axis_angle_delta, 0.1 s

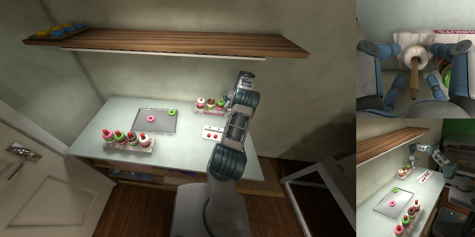R 762 -136 77, 15 -2 -99, 69 71 8, 78, tips 0 -49 157, 49 0 157, 0 48 158, -47 0 157. Base. Camera 18 174 708, 66 9 -75, 14 -99 0

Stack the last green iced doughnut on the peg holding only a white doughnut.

position: -0.1 0.0 4.8; rotation: -0.32 -0.95 0.00 1.1; gripper: 8.4; thumb: 0.0 -0.2 0.0; index: 0.2 0.0 0.0; middle: 0.0 0.3 0.0; ring: -0.4 0.0 0.0
base: 0.0 0.0 0.0
